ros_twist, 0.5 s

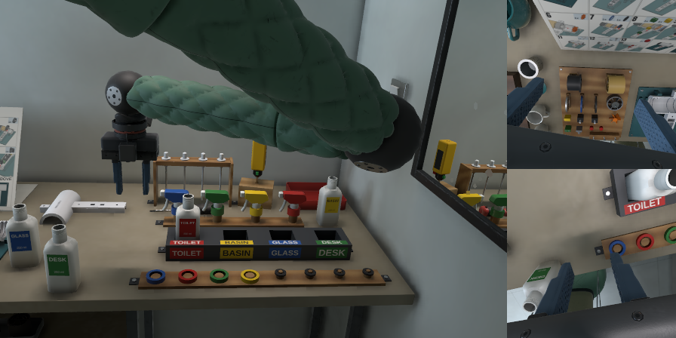R 580 -164 999, 1 0 -100, 17 -99 1, 45. L 716 570 1107, 0 0 -100, 0 -100 0, 110. Base. Camera -257 -467 1383, 93 5 -35, 8 -99 7

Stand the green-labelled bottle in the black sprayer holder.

right_twist: {linear: {x: -0.152, y: 0.173, z: -0.002}, angular: {x: 0.00, y: 0.01, z: -0.02}}
right_gripper: {position: 0.045}
left_twist: {linear: {x: 0.000, y: 0.000, z: 0.000}, angular: {x: 0.00, y: 0.00, z: 0.00}}
left_gripper: {position: 0.110}
cmd_vel: {linear: {x: 0.000, y: 0.000}, angular: {z: 0.000}}
